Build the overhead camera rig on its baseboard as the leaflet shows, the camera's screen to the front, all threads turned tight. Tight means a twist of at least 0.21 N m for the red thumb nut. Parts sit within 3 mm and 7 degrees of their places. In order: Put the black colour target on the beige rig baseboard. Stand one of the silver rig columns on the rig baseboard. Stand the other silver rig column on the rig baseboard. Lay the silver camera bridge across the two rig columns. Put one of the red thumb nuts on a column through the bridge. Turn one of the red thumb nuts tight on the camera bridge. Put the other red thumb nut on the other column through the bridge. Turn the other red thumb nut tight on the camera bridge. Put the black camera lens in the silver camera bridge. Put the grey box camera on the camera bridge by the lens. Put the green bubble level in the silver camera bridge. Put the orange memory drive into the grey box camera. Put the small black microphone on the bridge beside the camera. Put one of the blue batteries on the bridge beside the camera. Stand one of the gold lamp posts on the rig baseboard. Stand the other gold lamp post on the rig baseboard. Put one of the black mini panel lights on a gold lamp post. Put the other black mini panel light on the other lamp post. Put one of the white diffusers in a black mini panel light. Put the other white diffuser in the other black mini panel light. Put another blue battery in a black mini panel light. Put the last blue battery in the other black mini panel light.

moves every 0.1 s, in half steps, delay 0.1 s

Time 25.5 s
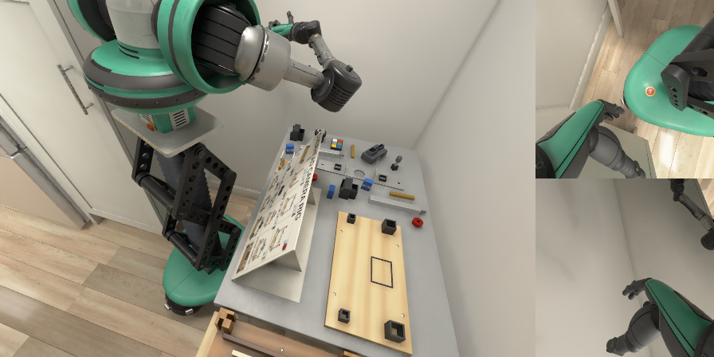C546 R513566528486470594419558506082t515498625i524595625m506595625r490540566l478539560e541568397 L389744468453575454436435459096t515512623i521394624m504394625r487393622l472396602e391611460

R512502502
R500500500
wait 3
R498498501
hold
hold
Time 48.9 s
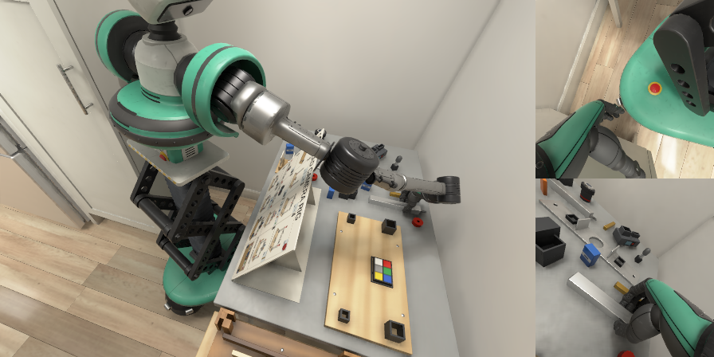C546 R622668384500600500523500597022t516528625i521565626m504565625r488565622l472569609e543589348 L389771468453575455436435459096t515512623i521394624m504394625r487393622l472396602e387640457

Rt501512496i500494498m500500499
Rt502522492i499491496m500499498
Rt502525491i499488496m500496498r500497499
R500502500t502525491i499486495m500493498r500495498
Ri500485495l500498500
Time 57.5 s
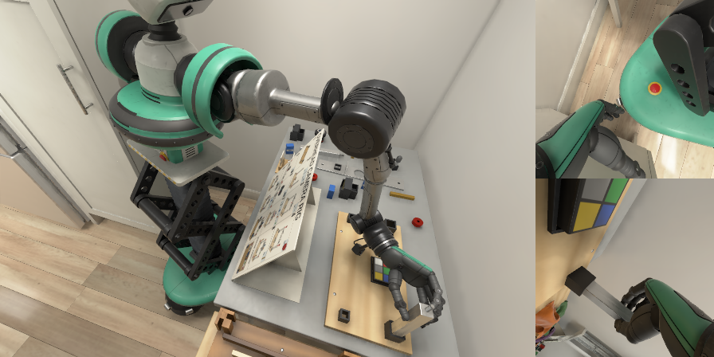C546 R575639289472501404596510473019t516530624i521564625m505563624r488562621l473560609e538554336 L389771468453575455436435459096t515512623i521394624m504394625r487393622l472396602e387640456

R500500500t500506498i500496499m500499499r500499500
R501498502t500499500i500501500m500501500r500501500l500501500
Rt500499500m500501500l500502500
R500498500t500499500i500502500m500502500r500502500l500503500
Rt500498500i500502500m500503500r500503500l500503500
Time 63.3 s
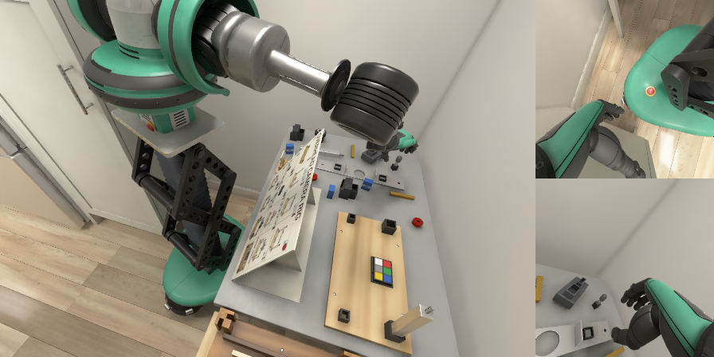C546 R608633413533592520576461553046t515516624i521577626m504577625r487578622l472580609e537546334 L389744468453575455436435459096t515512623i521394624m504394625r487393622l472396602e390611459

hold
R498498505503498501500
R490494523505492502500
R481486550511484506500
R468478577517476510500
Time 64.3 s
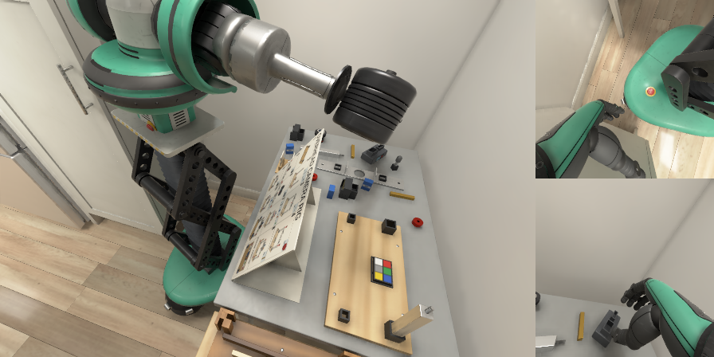C546 R591624443505590544558462572046t515516624i521577626m504577625r487578622l472580609e541550341 L389744468453575455436435458096t515512623i521394624m504394625r487393622l472396602e391611460

R413456580491448521500 Le497502499
R422462557481454516500
R436468539475460512500
R452472521471468507500
R471476507471476503500e515480533
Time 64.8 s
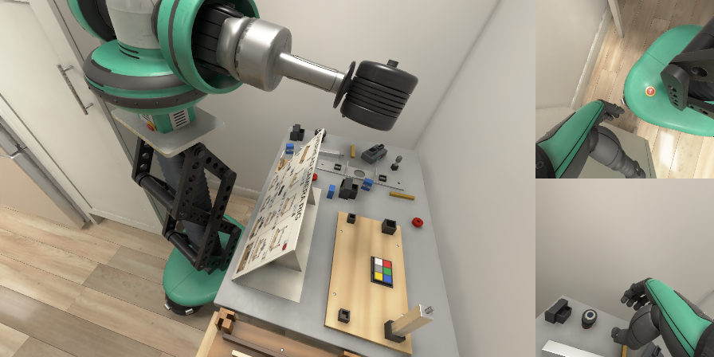C546 R572616458478592531532477592046t515516624i521577626m504577625r487578622l472580609e545549348 L389744468453575455436435459096t515512623i521394624m504394625r487393622l472396602e391611460

R484480502472484500500 Le501500502
R493484499478490498500
R497490497484494498500
hold
hold
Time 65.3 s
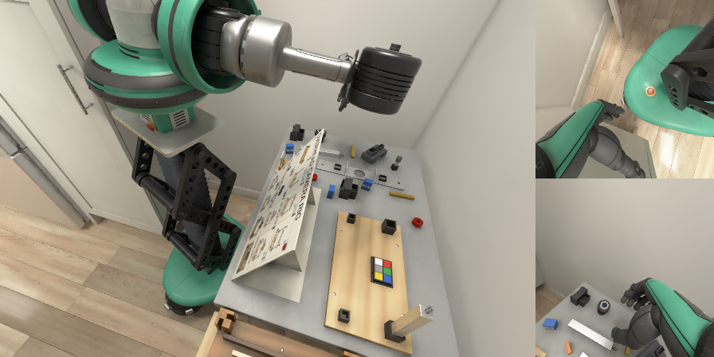C546 R567611458475596507518497598046t515516624i521577626m504577625r487578622l472580609e547545355 L389744468452575455436435459096t515512623i521394624m504394625r487393622l472396602e391611460

hold
hold
hold
R497498499
hold
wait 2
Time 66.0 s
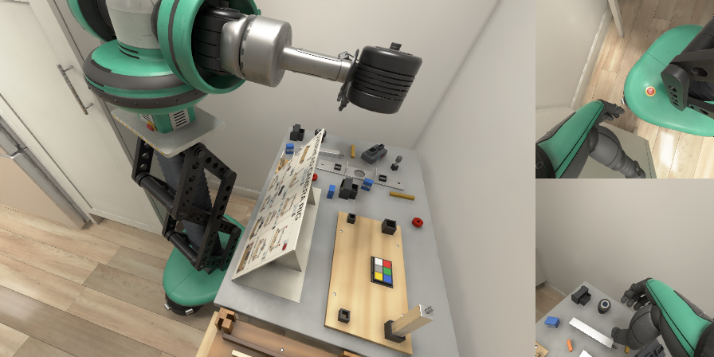C546 R567611457475597506518498598046t515516624i521577626m504577625r487578622l472580609e547545355 L389744468453575455436435459096t515512623i521394624m504394625r487393622l472396602e391611460

R500518500
R500540500
R498566501
R501582502
R500598500
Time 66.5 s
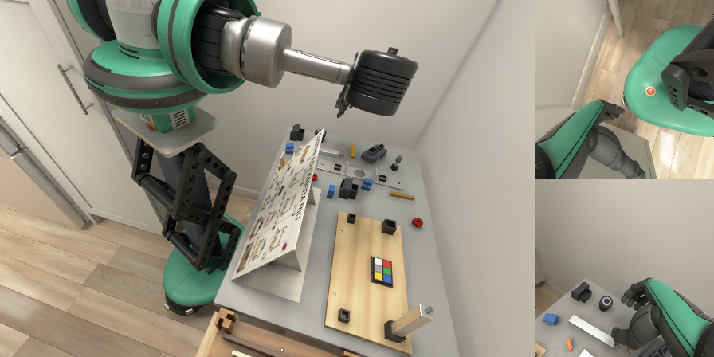C546 R567623458475597506518498598046t515516624i521577626m504577625r487578622l472580609e548549357 L389744468453575455436435459096t515512623i521394624m504394625r487393622l472396602e391611460

R502604499
R500608500
R500606500
R499596498
R499582498
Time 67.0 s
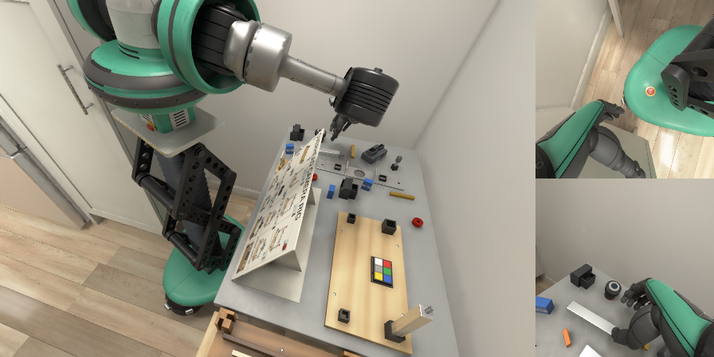C546 R567647458474596506518498598046t515516624i521577626m504577625r487578622l472580609e547558364 L389744468452575455436435459096t515512623i521394624m504394625r487393622l472396602e391611460

R500562500
R500546500
R500526500
hold
hold
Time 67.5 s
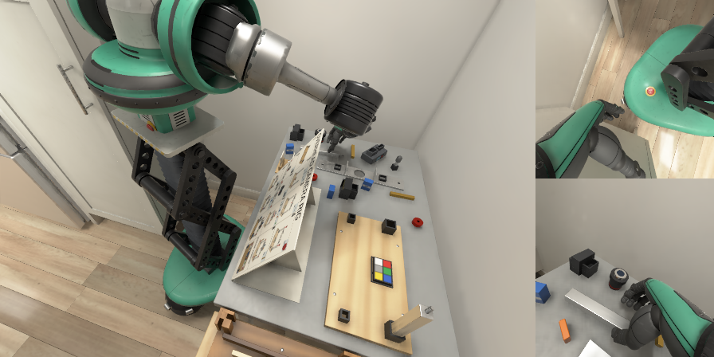C546 R567660458475596506518498598046t515516624i521577626m504577625r487578622l472580609e545567370 L389744468452575455436435459096t515512623i521394624m504394625r487393622l472396602e391611460

hold
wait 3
R497510497
R492520497t500504500i500496500m500497500r500497500l500496500
R492530497t500510500i500491500m500491500r500492500l500491500
R495532498500502500500t500513500i500487500m500488500r500488500l500487500
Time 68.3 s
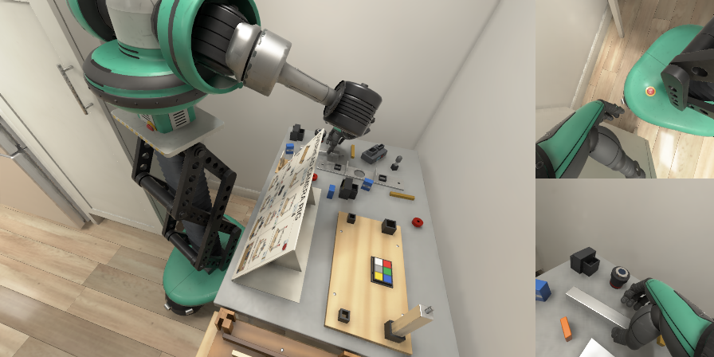C546 R566663457475597507518498598043t515518624i521575626m504576625r487577622l472578609e544569370 L389744468453575455436435459096t515512623i521394624m504394625r487393622l472396602e391611460

R497532499t500512500i500487500m500488500r500488500l500487500
R499526498t500511500i500493500m500488500r500488500l501489500
R498516501t500501500i500498500m500494500r500495500l501495500
Rt500504498i500495498m500499499r500494500l500495500
Rt501515495i500490497m500498498r500498499l500497500
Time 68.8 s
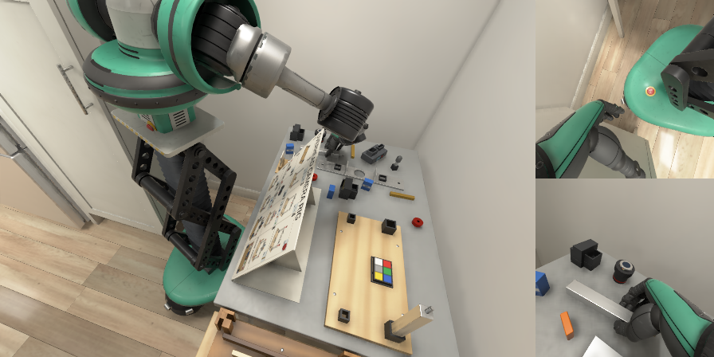C546 R566668457475597507519498598021t515527626i521564626m504562626r487562622l473562609e542573372 L389744468453575455436435459096t515512623i521394624m504394625r487393622l472396602e391611460

Rt502525491i499487495m500496497r500498499
Rt503528490i499486496m500495498r501497499
Rm500495498r501498500
Rt502526491i500485495l500498500
Rm500494498r500498499
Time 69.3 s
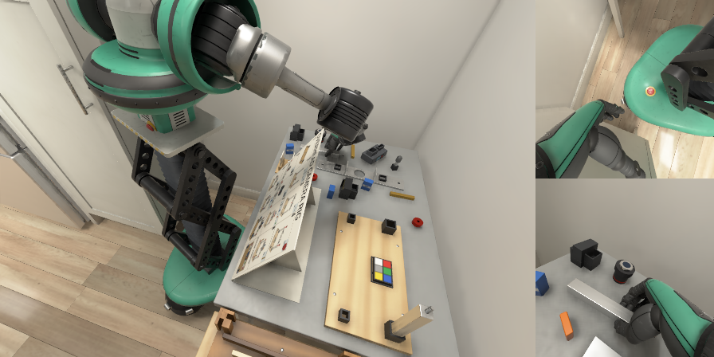C546 R566669457475597507519498598019t516529624i521563626m504562625r488561621l472560609e542573372 L389744468453575455436435459096t515512623i521394624m504394625r487393622l472396602e391611460

hold
hold
R499486496
R499470496
R500456500
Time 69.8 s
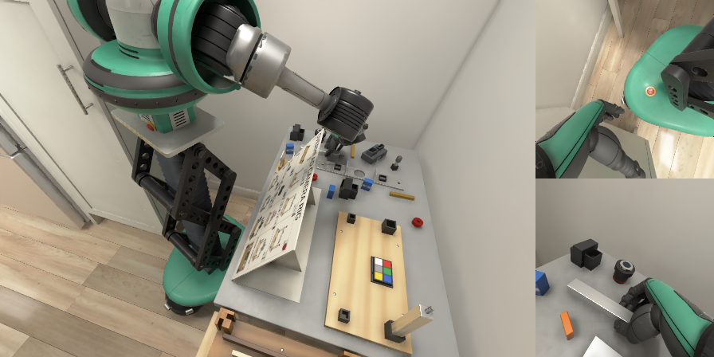C546 R566667457475597507519498598019t516529624i522563626m504562625r488561621l472559610e543571371 L389744468453575455436435459096t515512623i521394624m504394625r487393622l472396602e391611460

R501456502
R501470502
hold
hold
Rt501526491m500495498r500499500l501498499
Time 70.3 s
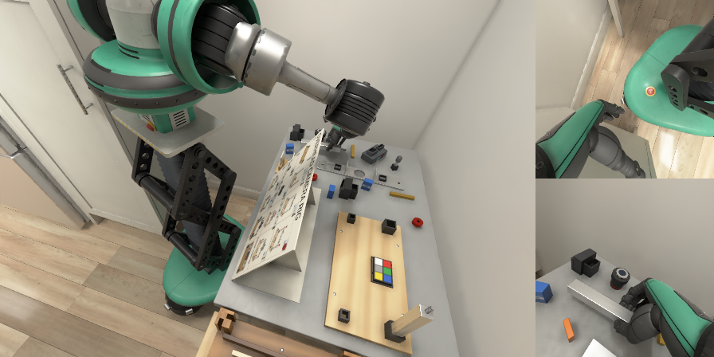C546 R566660457475597507519498598019t516529624i522563626m504562625r488561621l472559610e545567368 L389744468453575455436435459096t515512623i521394624m504394625r487393622l472396602e391611460

Re504494505
Re508484510
Re510474515
Re512472519 Le506500504
Re511472522
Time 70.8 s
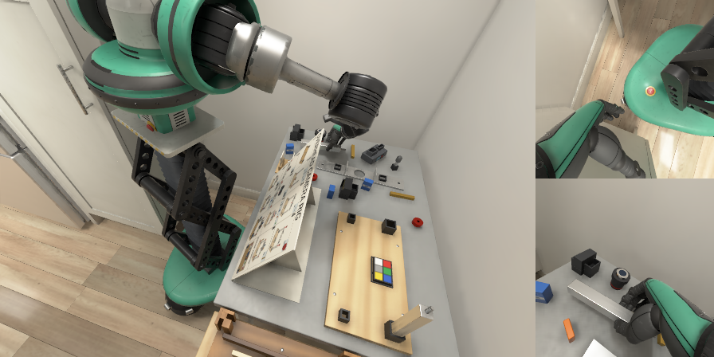C546 R565660457475597507519498598019t516529624i522563626m504562625r487561621l473559609e546564370 L389744468453575455436435459096t515512623i521394624m504394625r487393622l472396602e390611460

R500498500e511474522 Le497502497
Re511474522
Re507476523 Le497502497
R500498500500498500500e505478524
Re505478524 Le507498506
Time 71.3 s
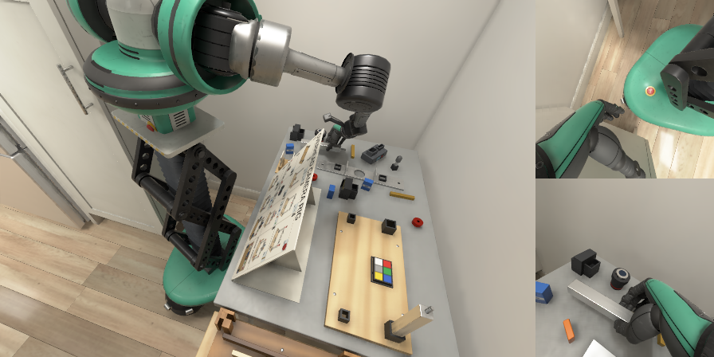C546 R565660457475597507519498598019t516529624i522563626m504562625r487561621l473559609e548557376 L389744468453575455436435459096t515512623i521394624m504394625r487393622l472396602e390611459

Re504476526
Re503478525
R499496503e503480525 Le500500500
Re501484519
Rt500526491r500498500
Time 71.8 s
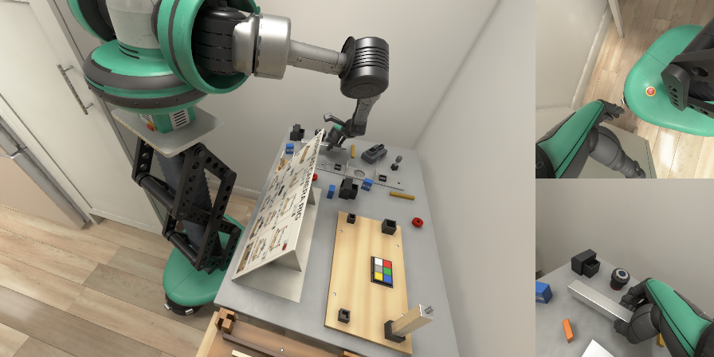C546 R566660457475597506519498598019t516529624i522563626m504562625r487561621l473559609e549552382 L389744468453575455436435459096t515512623i521394624m504394625r487393622l472396602e391611460

hold
hold
R499478498
R499454498e506466478
R502424499500502500500e507448465
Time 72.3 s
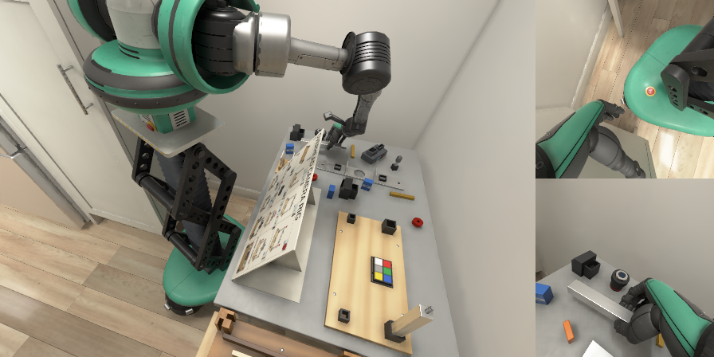C546 R566658457475597506519499598019t516529624i522563626m504562625r487561622l473559609e550550383 L389744468453575455436435459096t515512623i521394624m504394625r487393622l472396602e390611459

R502404499502504499500e505436459
R510390498504510500500i498485495r501497499e501432448 Le506498504
R517396495509516501500e496444441
R527430493513526501500e495474444
R536468492515534500500e495506448 Le500502500
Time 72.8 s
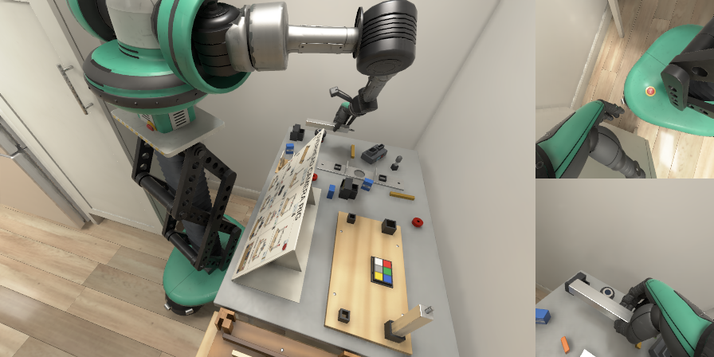C546 R568634457477596513527494596019t516529624i520563626m504562625r488560622l473558609e550535370 L389744468452575455436435459096t515512623i521394624m504394625r487393622l472396602e391611460

R540502486515538500500e494532453
R542518481514538499500
R546524469511538496500
R551522456508540493500t499525490r500498499
R555520439503542492500
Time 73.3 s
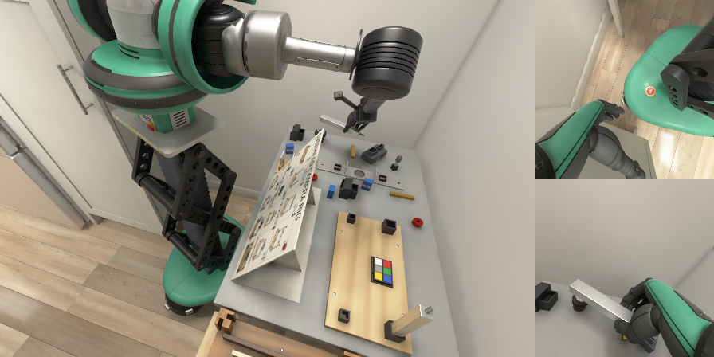C546 R580636452486594530557483580019t516529624i520563626m504562625r488560622l473558609e549541359 L389744468452575455436435459096t515512623i521394624m504394625r487393622l472396602e390611459

R558518430501542491500
R561516420497540493500
R560516414493538492500
R560512407490538491500
R557510404487538490500
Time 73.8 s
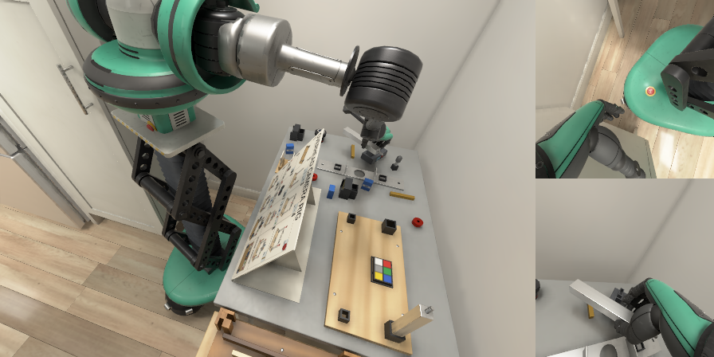C546 R597640430506596529582479554019t515529624i520563626m504562625r488560621l473558609e544545347 L389744468453575455436435459096t515512623i521394624m504394625r487393622l472396602e390611459

R552506398486538491500e482502464
R547500397484536491500
R543494392482534492500
R540488394480532493500
R537486393478530494500
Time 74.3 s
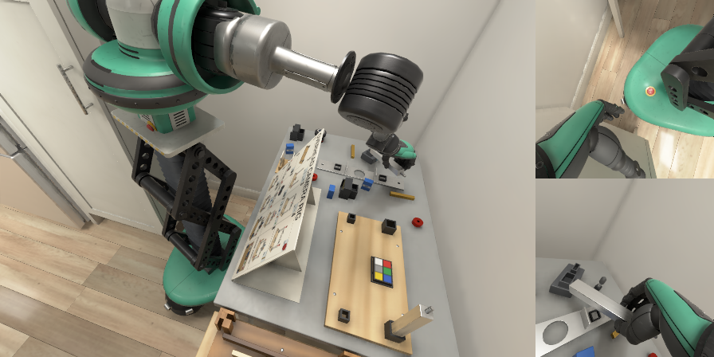C546 R609641405518597513593479531019t515529624i520563626m504562625r488560621l473558609e541545339 L389744468453575455436435459096t515512623i521394624m504394625r487393622l472396602e390611459

R533484394478530494500
R531480393476530494500t498525491l500499500
R528476392474530495500
R525468395473528496500
R521462397471528497500
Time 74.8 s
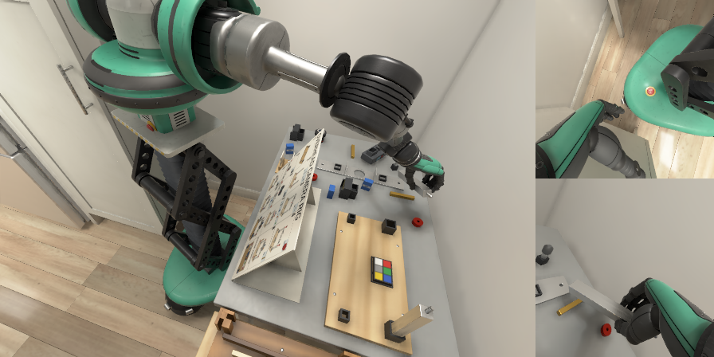C546 R618635374523596483597478509019t515529624i520563626m504562625r488561621l472559609e535543331 L389744468453575455436435459096t515512623i521394624m504394625r487393622l472396602e390611459

R517454401469528497500
R512448405467526498500
R507442415467526498500
R504440423466524501500
R500438435467524503500
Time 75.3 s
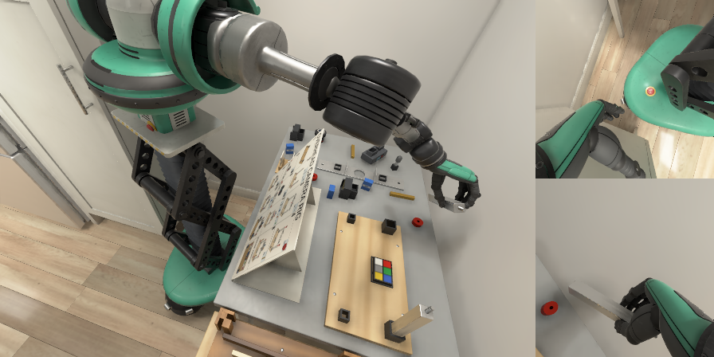C546 R621622349517586452597477493019t515529624i520563626m504562625r488561621l472559609e532541327 L389744468453575455436435459096t515512623i521394624m504394625r487393622l472396602e391611459

R496436448465522505500
R492436464464520508500
R488436481463520510500
R480440499464518512500
R474444515465516516500
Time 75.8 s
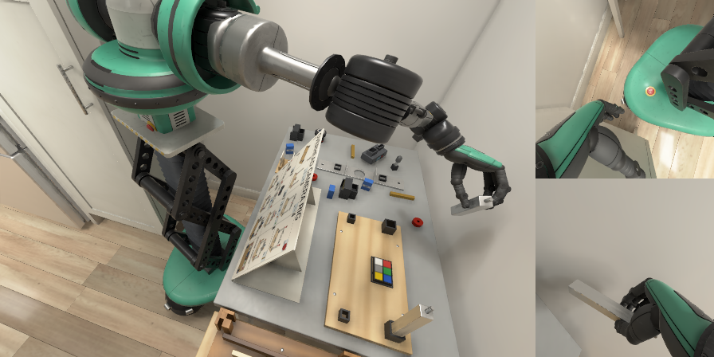C546 R618607340502570429596480483019t515529624i520563626m504562625r488561621l472559609e533541328 L389744468453575455436435459096t515512623i521394624m504394625r487393622l472396602e391611459

R467454530465514520500
R462464541466512522500
R455478555467510526500
R450490565471508529500
R447514573473508530500e539504566
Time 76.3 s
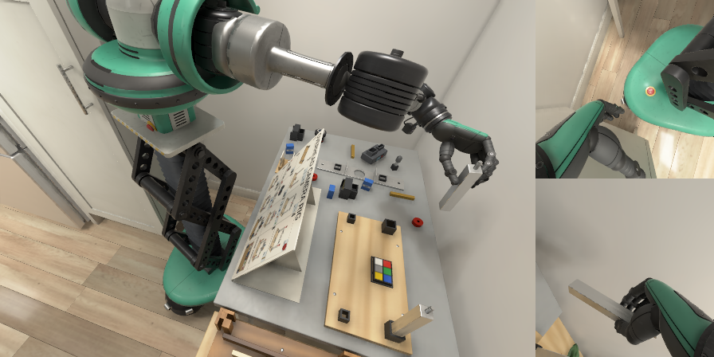C546 R606596350481542411597494476019t515529624i520563626m504562625r488561621l472559609e541542339 L389744468453575455436435459096t515512623i521394624m504394625r487393622l472396602e391611459

R451540571474506527500e539508581 Le501500504
R466572555480504519500e533518582
R478602532487502511500e523534575 Le497502499
R490606513496502506500e514538561
R497596503e507540551 Le497502497
